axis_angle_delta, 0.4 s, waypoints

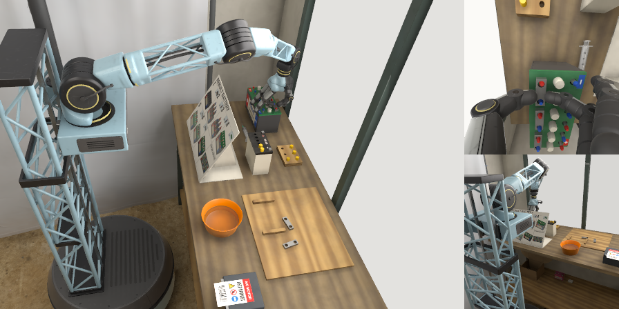R 846 315 136, -6 0 -100, -100 0 6, 11, tips 0 -20 158, 30 100 174, 0 15 160, -30 105 172. Base. Camera 257 -1061 1168, 20 70 -68, 98 -21 8

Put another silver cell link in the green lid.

position: 0.0 0.0 -0.3; rotation: 0.32 -0.91 -0.27 0.1; gripper: 1.0; thumb: 0.0 0.0 -0.1; index: 0.0 0.0 0.0; middle: 0.0 0.0 0.0; ring: 0.0 0.1 -0.1
base: 0.0 0.0 0.0
